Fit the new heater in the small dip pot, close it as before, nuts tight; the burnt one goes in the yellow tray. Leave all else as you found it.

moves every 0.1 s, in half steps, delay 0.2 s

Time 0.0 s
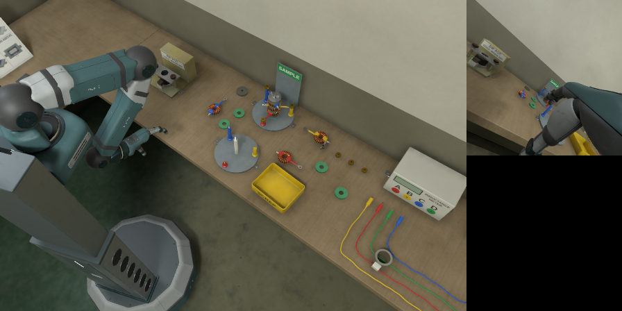C559 R412786441534588533570453554096t515488623i521606624m504606625e424690446

hold
Rm500498500
Ri498500500m500481499
Ri496500500m500456485
Ri495500500m501446462
Rm502461457
Ri498500500m502484470
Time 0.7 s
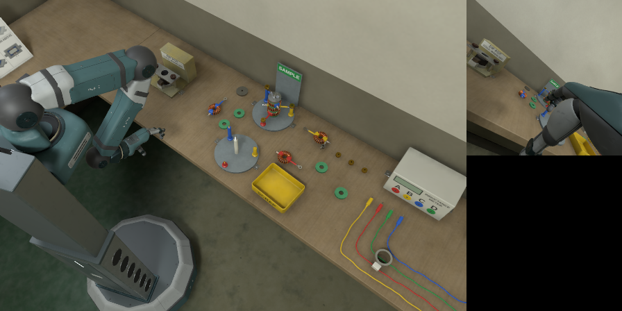C559 R412786441534588533570453554080t515488623i517606624m505560608e424690446

Rm501496488
Rm500499493
Rt500501500i500499500
R503500517503498504500t500512501i500489501m500500497
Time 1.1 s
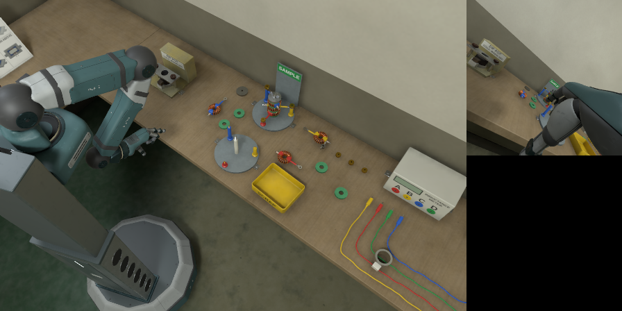C559 R412786441534588533570453554072t515488623i516605624m506544577e424690446

R507500544506496510500t500513501i500487501
R514498574507494517500t500514501i500486501
R518498598509492522500t500513500i500486500
R520498611512494526500t500513500i500487500
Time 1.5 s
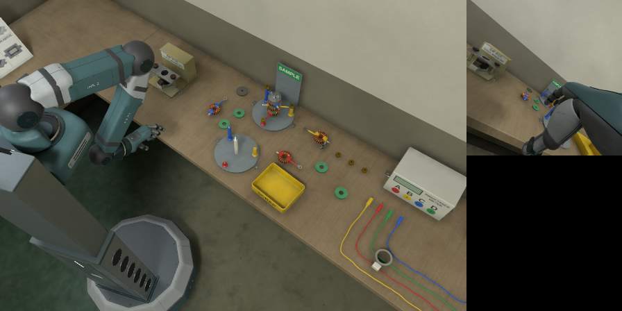C559 R414786450527589537571456554052t515501624i516591625m506544574e422684451

R518498615511496528500t500513500i500489500
R518498615508498529500i500493500m500500499
R518498615506500528500t502526495i502475495m500500497
R519498613506504528500t500499500i500498500m500499500
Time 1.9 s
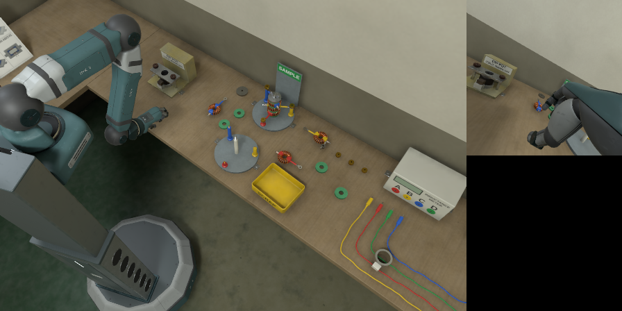C559 R417786473508589544577466554029t515516625i516576625m506544574e414668459

R518498615506504528500t499495501i499506501m500500501
R518498615506506528500
R518498615504508527500t500497500
R519500613504508527500
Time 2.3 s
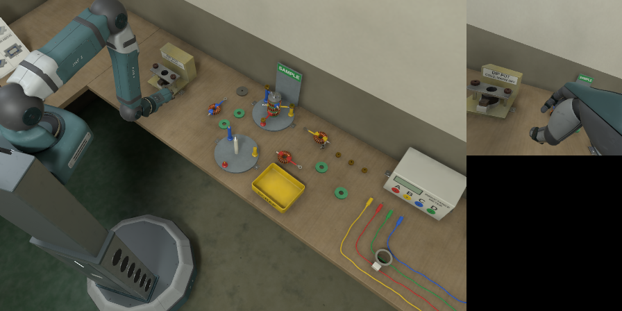C559 R420786498492587548584480550025t515519625i515574625m506544574e407660463

R519498613503510526500
R517498600502510523500
R514498583502508519500
R510500552501506512500
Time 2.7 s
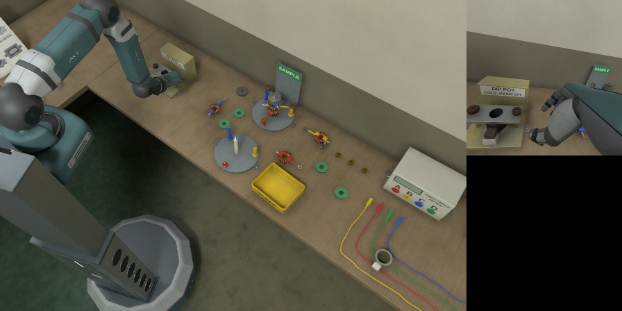C559 R424786521479583551590496543027t515518624i515575626m506544574e402658466

R504500522
hold
R501500498
hold
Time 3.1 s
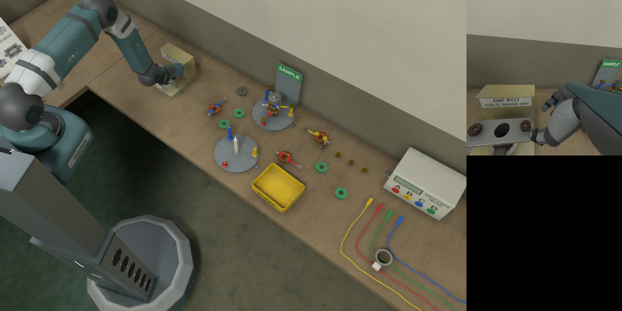C559 R425786528476582552591500541027t515518624i515575626m506544574e401659467

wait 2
R495510511500498500500
R490522524500496500500
R486534536500494500500
R486538540
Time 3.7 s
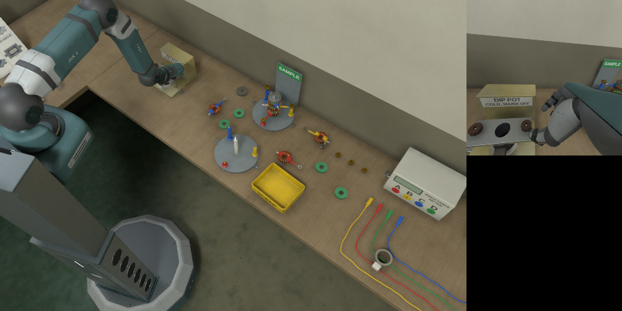C559 R424788530476582552591500542027t515518624i515575626m506544574e401662467

R490538529500496500500
R495536515
R500530504
R500522500
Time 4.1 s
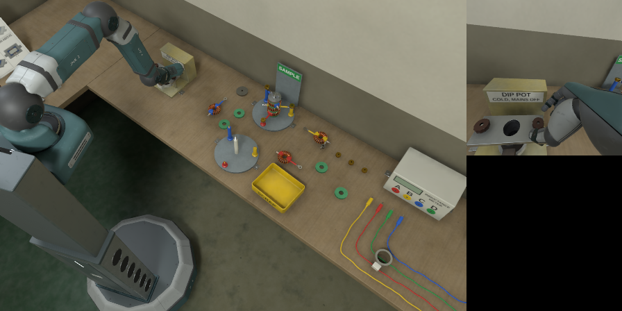C559 R421796536474582551589500545027t515518624i515575626m506544574e398671469

R501510498
hold
hold
Rt500506500i500495500
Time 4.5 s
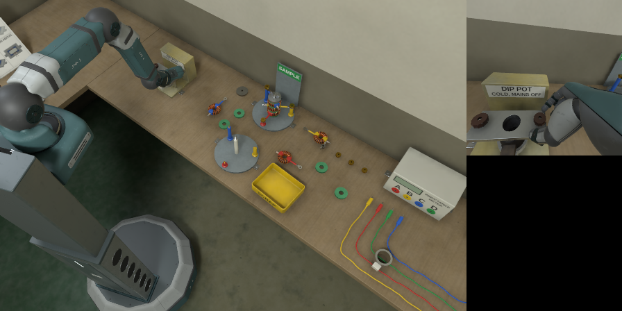C559 R421799536474582551589500545027t515518624i515575626m506544574e398674469

hold
Rt500505500i500494500
R500500500t500504500i500494500
Rt500504500i500494500
Ri500494500
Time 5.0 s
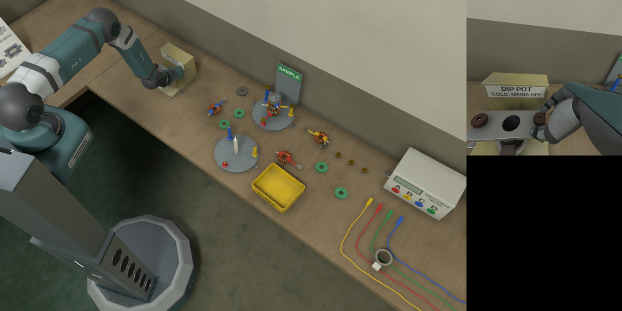C559 R421799536474582551589500545017t515524624i515569626m506544574e398674469

Rt500504500i500494500
Rt500504500i500499499
Rt499500500i500496499
Rt500506498i501490497m500500499
Rt501513496i502483495m500500497
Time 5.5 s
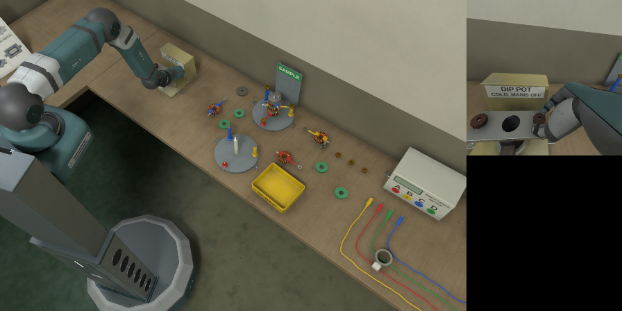C559 R422799537474582551589500545012t515528624i515565626m506544574e398674469

Rt502518495i504479493
Rm500500497
Ri503480493m500500497
Rm500500497
Rm500500497
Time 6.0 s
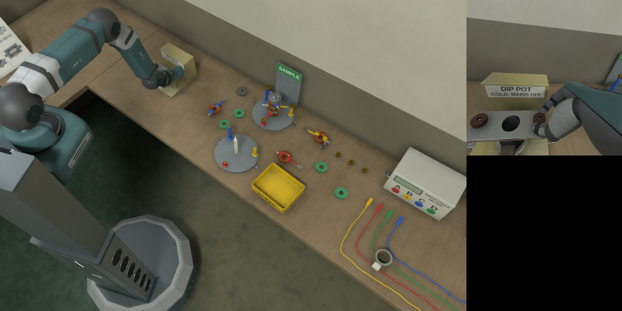C559 R422799536474582551589500545010t515529624i516564626m506544570e398674469

hold
R500500500495496497500m500500497
R499498502487486491500
R498496504479480487500t501514496i502483495m500500497
R498498504476476486500t501512497i502485496m500500497
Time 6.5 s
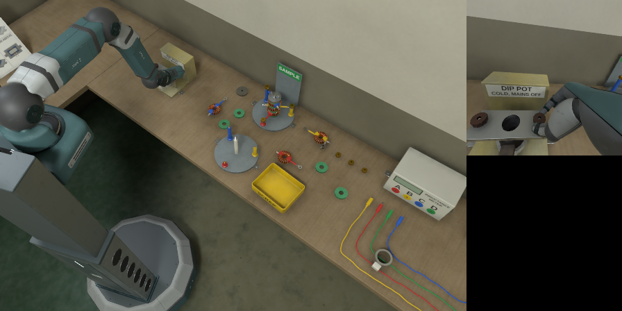C559 R422799537475586544586499550010t516529624i515564625m506544565e398673469

R497498505477474484500t501514496i503483495m500501498
R497498505479474485500t500516495i503481494
R497498505481474484500i503480493
R497498505481472484500
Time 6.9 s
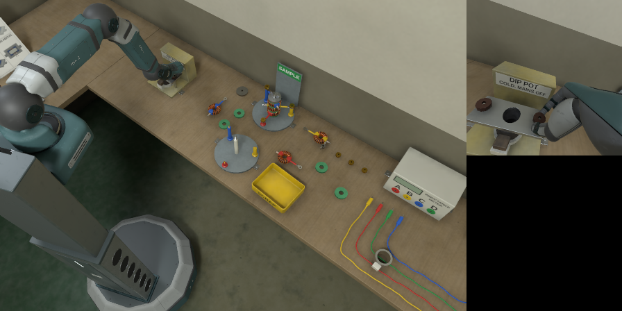C559 R422799537478594525576500565010t517529624i515563626m506545563e398670469

R496498504482470482500t500517495
R496498503484470483500t499511497i502486496
R496498503487470482500t499509497i502488496
R496498503488470483500t499511497i502486496
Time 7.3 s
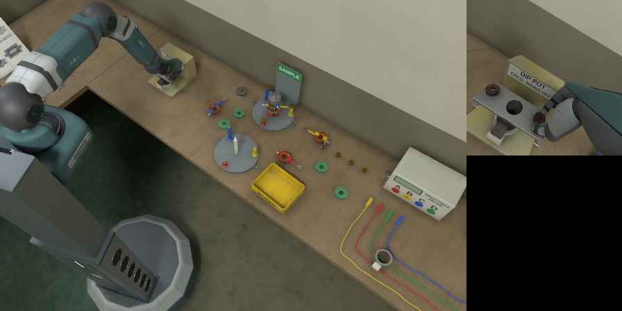C559 R422798537486598512562500578010t517529624i515563626m506545563e397669470

R495500502488470483500t499513496i502484495
R495500502489470481500t499515495i503482494
R495500502490470479500t499517495i503480493
R495500502492470480500
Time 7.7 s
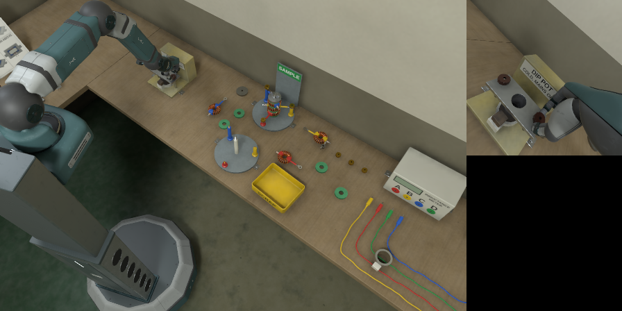C559 R421798537499600501542500591010t516529624i515564626m506545563e396669470

R496500500492470480500
R496500500493470479500t499511497i502486496
R496500500496476482500t499509498i502487497
Rt499511497i502485496
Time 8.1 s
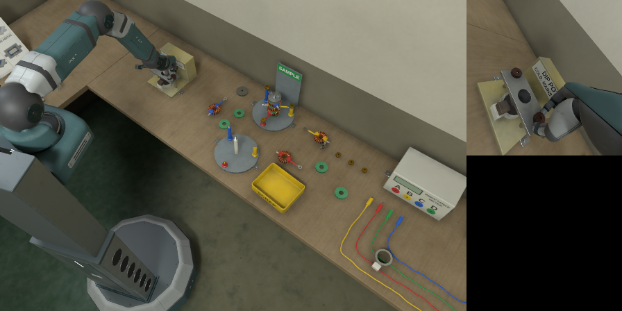C559 R421798538513599497523500597010t516529624i515564626m506545563e395669471

Rt499513496i503483494
R500500500500500500500t499515496i503481494
Rt500517495i504480493
Rt500509498i502490497
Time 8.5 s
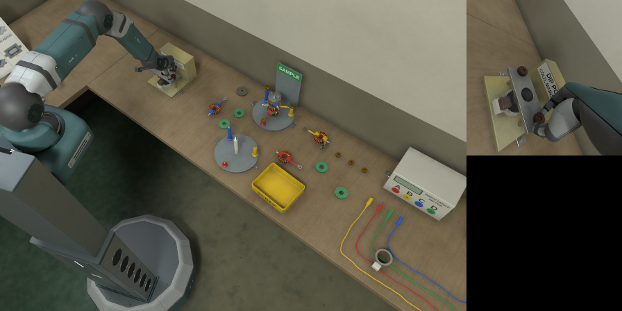C559 R421798538517599497518500598011t516529624i515563626m506545563e394669471

Rt501500500i499500500
Rt500498500i499502500
Rt500496500i499504500
Rt500490500i500511499m500500502
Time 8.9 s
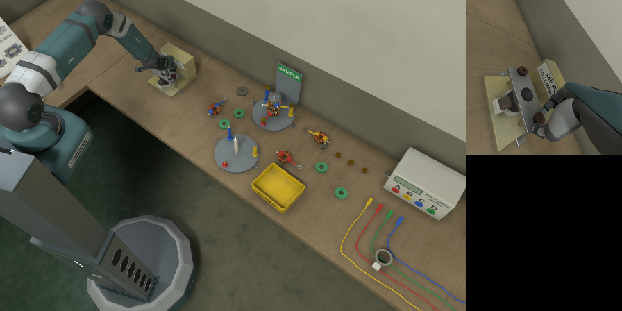C559 R421798538517599497518500598013t516527624i515565626m506545563e394669471

Rt499490500i500512499m500501504
Rt499494500i500507500m500500506
Rm500500506
Rm500499505
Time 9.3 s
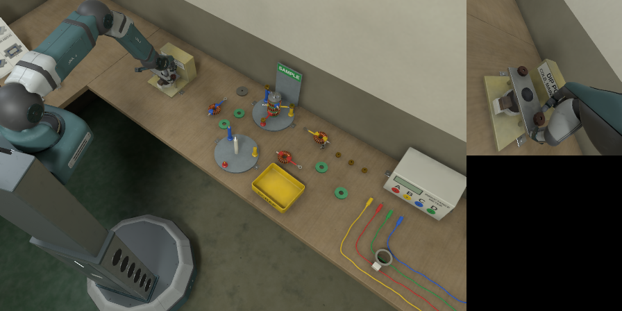C559 R421798537517599497518500598028t515518624i515577625m506545567e394669471

Ri500499500m500499504
Rm500499503
Rm500499502
hold
hold
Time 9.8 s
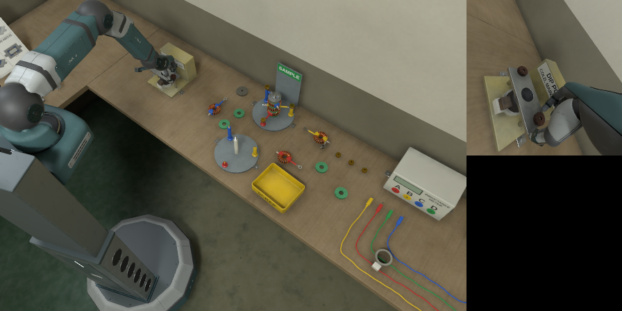C559 R421798538517599497518500598028t515517624i515576626m506543574e394669471

R499500497502508505500
R499500497503516513500
R499498497504522515500
R499498497505522516500
R498500495505522516500
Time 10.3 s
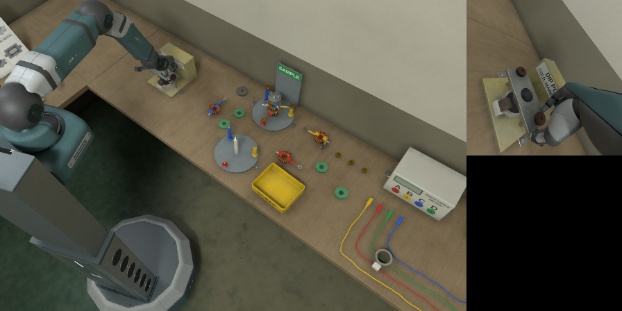C559 R421798537511599498525500597027t515517624i515576626m506543574e395668471

R496502494504520513500
R485500486503510508500
R471500477501500503500
R469498478
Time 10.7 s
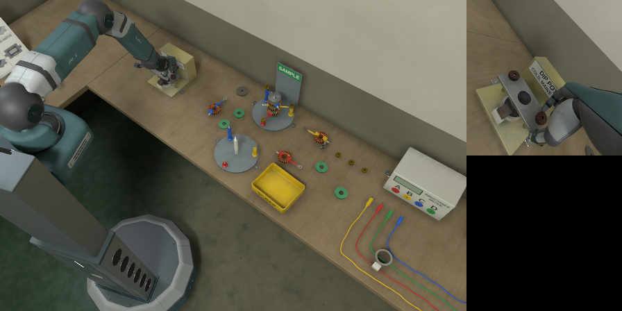C559 R420798536500600500539500592027t515517624i515576626m506543574e395667471

R475500478
R487502478i501493499
R499502475i501492499
R512500477498502499500i500493499
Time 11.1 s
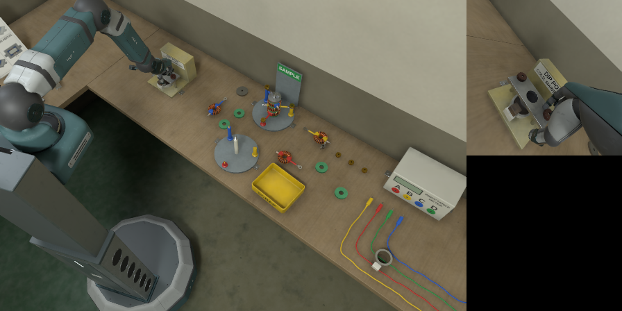C559 R414798532500600501538499592030t515517624i515581626m506543574e393665471

R525500481500506500500i499496499
R532500489500506500500i499499500
R537500498500506500500i498503501
R534500508i498507501
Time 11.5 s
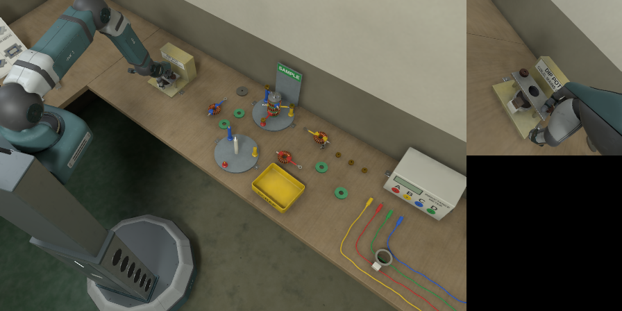C559 R416798528500600500540500591023t515517624i517568624m506543574e395664470

R529502514500504500500i498510502
R518502522i498513502
R506502528500498500500i498515502
R491502527498496499500i499512501
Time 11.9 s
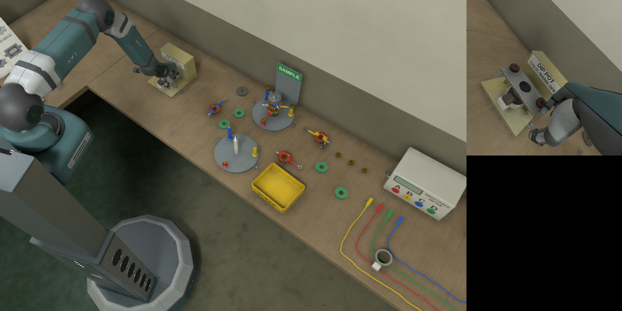C559 R422798529500600501543500590023t515518624i515567624m506543574e397665469

R479500519498494499500i501507500
R473498509500494500500
R470498501500494500500i501499499
R472500493i501496500
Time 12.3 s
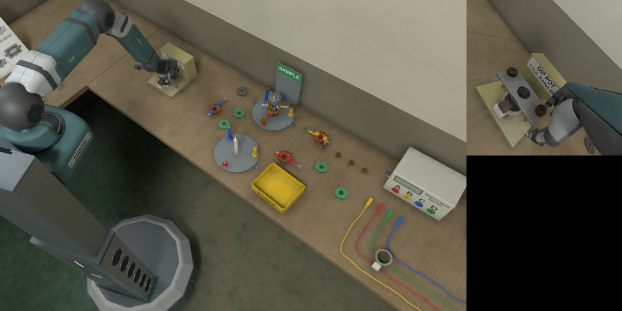C559 R419798534500600500540500592031t515518624i514584626m506543574e395666470

R476500486i501493500
R488500480i501492500
R498500477i500491499
R513500479500504500500i500492499
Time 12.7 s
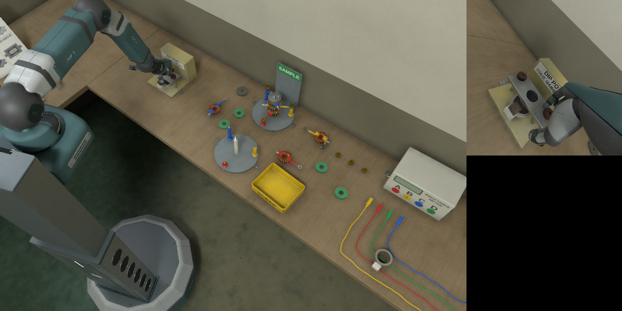C559 R414798532500600500538500592030t515517624i515582626m506543574e393664471

R524500483500506500500
R533500488500506500500i498498500
R538500497500506500500
R536502509500506500500i497506501
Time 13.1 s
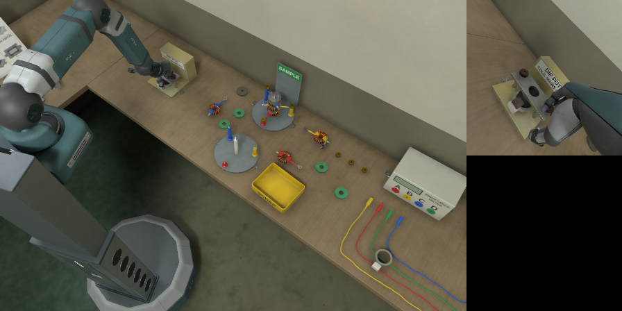C559 R416798528500600500540500592024t515517624i517569624m506543574e395664470

R529502517i498510502
R518502522i498513502
R506502528i499515502
R492500525500496500500i499512501
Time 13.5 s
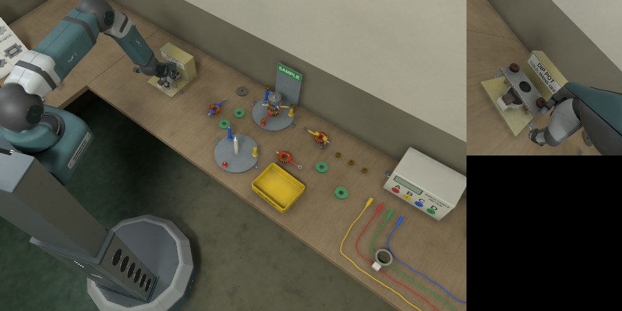C559 R422798529500600500543500590023t515518624i515568624m506543574e397665469

R479500519500494500500i501507500
R472498511500494500500i501502500
R470500501500494500500i501498500
R472500493i501495500
